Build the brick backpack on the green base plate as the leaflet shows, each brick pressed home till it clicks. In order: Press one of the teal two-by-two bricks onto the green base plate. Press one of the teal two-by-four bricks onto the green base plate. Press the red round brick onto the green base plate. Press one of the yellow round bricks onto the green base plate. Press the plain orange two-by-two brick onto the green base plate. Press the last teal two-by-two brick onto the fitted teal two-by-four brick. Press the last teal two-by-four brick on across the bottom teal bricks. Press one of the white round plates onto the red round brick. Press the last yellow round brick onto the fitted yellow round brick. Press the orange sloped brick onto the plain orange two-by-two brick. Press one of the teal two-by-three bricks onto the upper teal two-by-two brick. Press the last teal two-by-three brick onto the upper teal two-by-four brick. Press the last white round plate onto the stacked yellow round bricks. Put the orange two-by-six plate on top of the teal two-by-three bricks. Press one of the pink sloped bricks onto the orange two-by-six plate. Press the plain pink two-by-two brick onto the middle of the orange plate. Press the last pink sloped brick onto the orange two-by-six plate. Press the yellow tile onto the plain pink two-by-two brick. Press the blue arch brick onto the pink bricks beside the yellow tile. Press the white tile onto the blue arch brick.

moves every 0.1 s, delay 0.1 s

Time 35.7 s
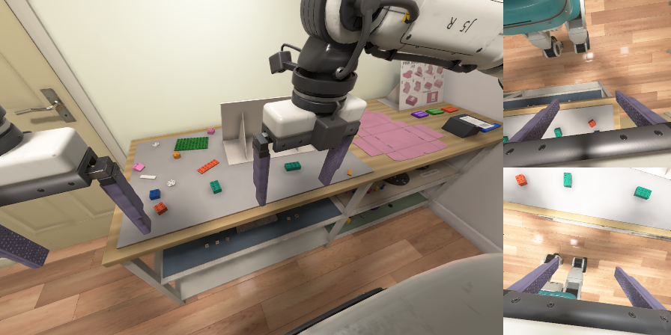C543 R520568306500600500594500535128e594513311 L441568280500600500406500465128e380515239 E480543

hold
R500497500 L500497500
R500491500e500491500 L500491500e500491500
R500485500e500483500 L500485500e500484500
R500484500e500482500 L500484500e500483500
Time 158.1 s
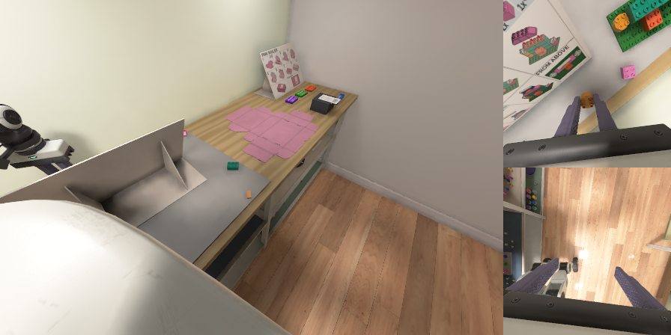C546 R611567242500600500577500437128e624529174 L347622346498600508402499480030e372525278 E530546

L488498461500531499500
L487498460500531500500
L487498460500531500500
L488497460500531499500
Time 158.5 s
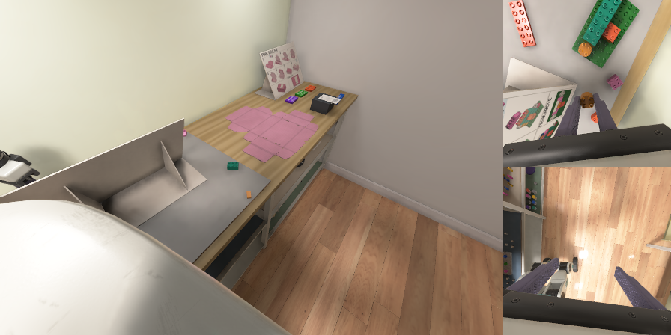C546 R611567242500600500577500437128e624529174 L342621328502600508403500526030e370521263 E530546

L488497461501531499500
L488499462502530499500
L488501464502528499500
L491504473501521500500
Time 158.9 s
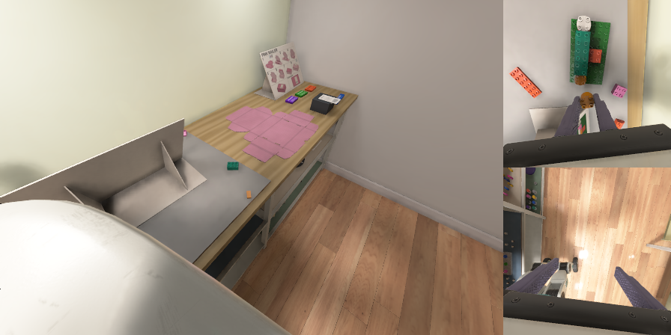C546 R611567242500600500577500437128e624529174 L337621311508599508425500566030e369523250 E530546

L494507483501514500500
L497506491500507500500
L498502496
hold
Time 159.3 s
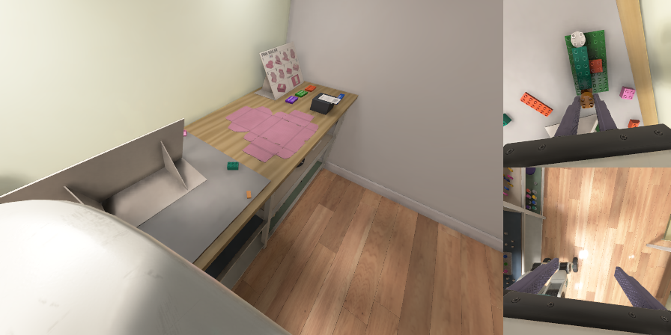C546 R611567242500600500577500437128e624529174 L334623304510599508438500579030e369526244 E530546

L500500500500501500500
hold
hold
L500507501
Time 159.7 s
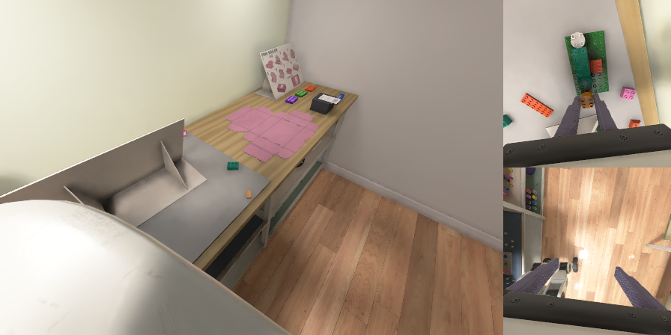C546 R611567242500600500577500437128e624529174 L334623304510599508439500579030e369526244 E530546

L500514501
L499514500
L498511499
L499507500
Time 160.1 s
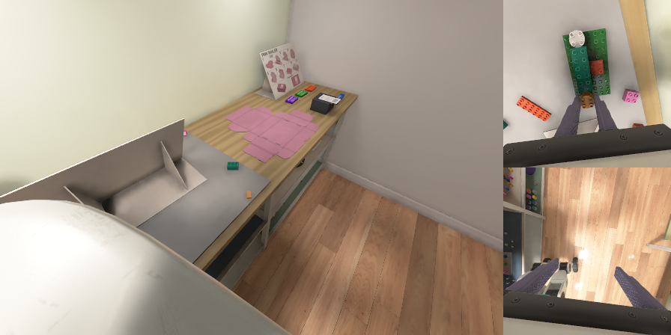C546 R611567242500600500577500437128e624529174 L334628304510599508439500579030e369528245 E530546

L500504500
L500503500
L500504500
L500506500
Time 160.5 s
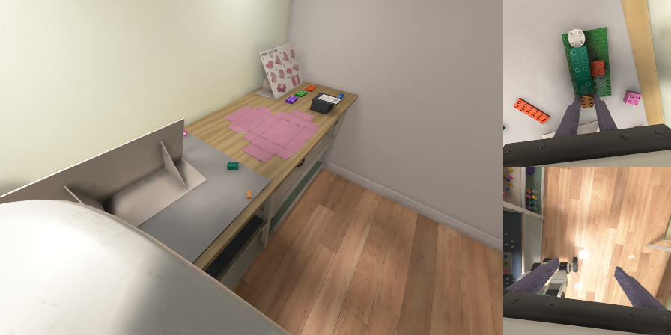C546 R611567242500600500577500437128e624529174 L334630304510599508439500579030e369529246 E530546

L500509500
L500513500
L500514500
L500515500
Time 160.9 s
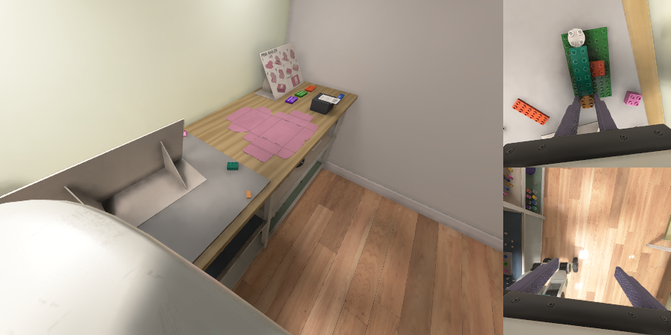C546 R611568242500600500577500437128e623529174 L333631305510599508439499579030e368531247 E530546

L500514500
L500509500
L500505500
L500502500
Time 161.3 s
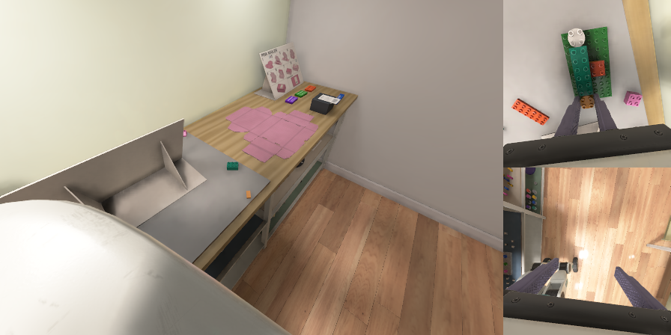C546 R611568242500600500577500437128e623529174 L334631304510599508439500579030e368531246 E530546

L500501500
hold
hold
L500500500500500500514
hold
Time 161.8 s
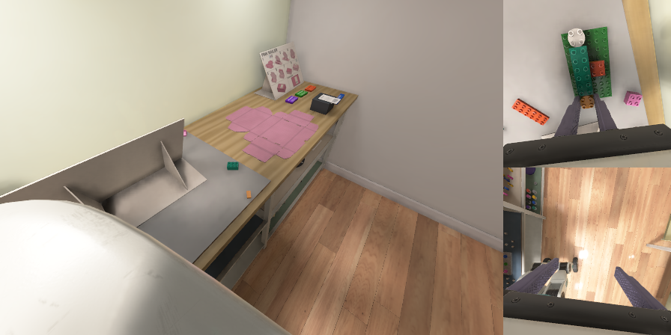C546 R611567242500600500577500437128e624529174 L334631304510599508439500579030e368530246 E530546

hold
hold
L500495500
L500485500500499500500
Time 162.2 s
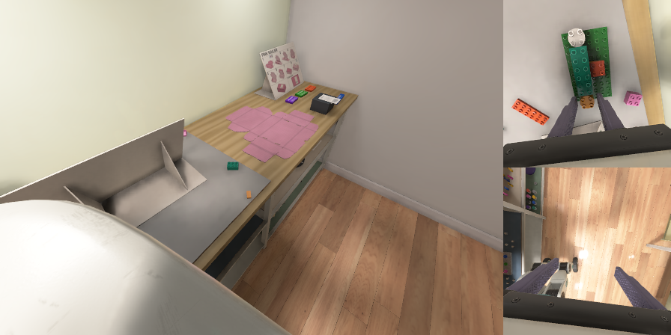C546 R611567242500600500577500437128e624529174 L334631304510599508439500579044e369530246 E530546

L502479507500494500500
L504477519500487501500
L505483529499480501500
L506495535500475501500e499490525
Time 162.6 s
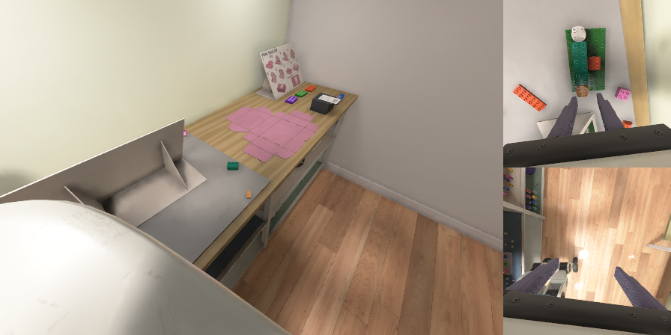C546 R611567242500600500577500437128e624529174 L335622310507599509428499570044e369525246 E530546

L506503539501472500500
L506505539501472500500
L506505539501472500500
L506506539502472500500
